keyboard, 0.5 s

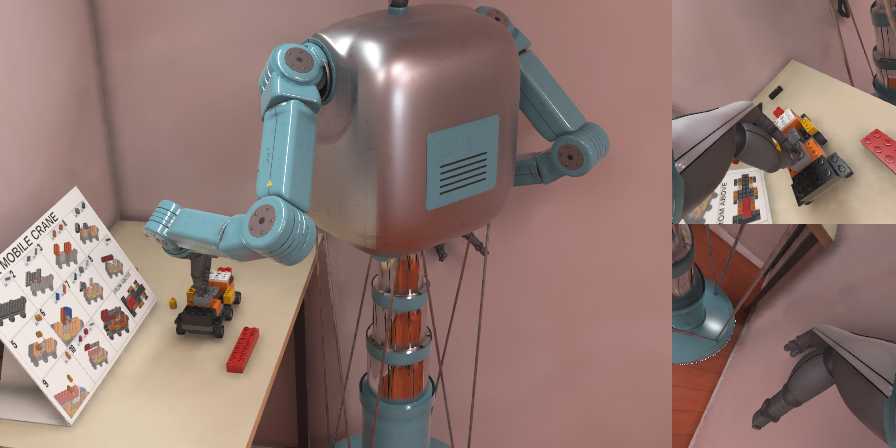R 299 994 1809, 41 91 -5, -78 37 51, 96, tips 15 -12 123, 21 106 124, 4 106 125. L -279 887 1485, 0 100 1, -16 1 -99, 0, tips 15 -35 125, 16 -55 125, 6 -44 74. Base. Camera 982, 0 45 89, 100 1 0

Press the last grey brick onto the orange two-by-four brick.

L> r3 w2 thumb 1 -1 0 index -1 -4 0
